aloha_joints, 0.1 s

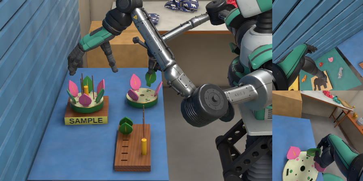R joints 78 81 -97 104 55 -94 158, 383 -514 925, 23 -9 -97, -55 -83 -6, 0, tips 17 35 106, 19 52 109, 6 46 62, -10 43 56, -22 42 51. L joints 91 41 -44 86 59 -104 30, 556 246 1306, 1 0 -100, -100 0 -1, 96, tips 15 12 123, 21 -106 124, 4 -106 125, -13 -107 122, -28 -104 102. Torso joints 334. Base. Camera 396 1381 1831, 3 -88 -47, -100 -3 -1
[1.582, 0.718, -0.762, 1.508, 1.038, -1.815, 0.515, 1.00, 0.015, 0.012, 0.123, 0.021, -0.106, 0.124, 0.004, -0.106, 0.125, -0.013, -0.107, 0.122, -0.028, -0.104, 0.102, 1.354, 1.413, -1.690, 1.823, 0.960, -1.645, 2.751, 0.00, 0.017, 0.035, 0.106, 0.019, 0.052, 0.109, 0.006, 0.046, 0.062, -0.010, 0.043, 0.056, -0.022, 0.042, 0.051, 0.334, 0.000, 0.000, 0.000]

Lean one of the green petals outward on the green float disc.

[1.582, 0.718, -0.762, 1.509, 1.039, -1.816, 0.516, 1.00, 0.015, 0.012, 0.123, 0.021, -0.106, 0.124, 0.004, -0.106, 0.125, -0.013, -0.107, 0.122, -0.028, -0.104, 0.102, 1.342, 1.406, -1.693, 1.818, 0.954, -1.634, 2.757, 0.00, 0.020, 0.051, 0.097, 0.023, 0.035, 0.095, 0.006, 0.046, 0.062, -0.011, 0.043, 0.055, -0.022, 0.042, 0.051, 0.335, 0.000, 0.000, 0.000]
